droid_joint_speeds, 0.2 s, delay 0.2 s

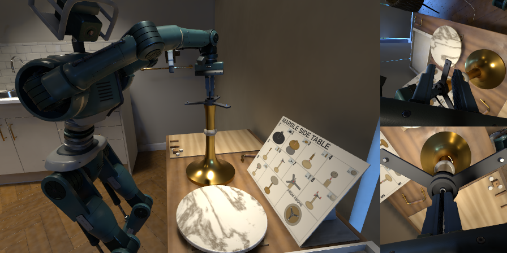R joints 115 -10 -107 52 -59 90 155, 506 82 383, 3 -2 -100, -99 13 -3, 5. L joints 116 73 -82 124 133 -70 67, 339 154 484, 13 -70 -70, -11 69 -71, 26. Torso joints 403. Base. Camera 496 -785 559, -8 93 -35, 100 8 -4

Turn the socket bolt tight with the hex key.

[0.01, 0.00, 0.02, -0.01, -0.01, 0.01, -0.09, 1.00, 0.00, 0.00, 0.00, 0.00, 0.00, 0.00, 0.00, 0.77, 0.000, 0.000, 0.000, 0.00]
